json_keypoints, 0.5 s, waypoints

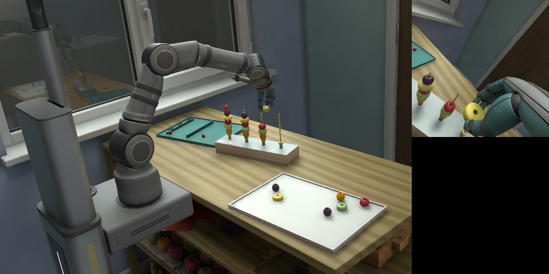R 587 2 213, -1 21 -98, 98 22 3, 25, tips 14 20 105, 20 58 105, 6 57 105. Base. Camera -477 -1148 746, 53 76 -37, 79 -61 -12
{"arm": {"points": [588.9, -22.7, 330.6, 565.2, -2.5, 212.5, 609.5, 7.4, 214.0], "thumb": [13.5, 19.6, 104.5], "index": [20.4, 57.9, 105.3], "middle": [5.8, 57.4, 105.5]}, "base": [0.0, 0.0, 0.000]}

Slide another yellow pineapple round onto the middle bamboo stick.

{"arm": {"points": [613.3, 24.5, 321.6, 597.4, 46.4, 203.7, 627.0, 53.1, 204.9], "thumb": [14.7, 33.4, 101.4], "index": [18.8, 51.8, 104.4], "middle": [5.5, 50.2, 103.2]}, "base": [0.0, -0.1, 0.000]}
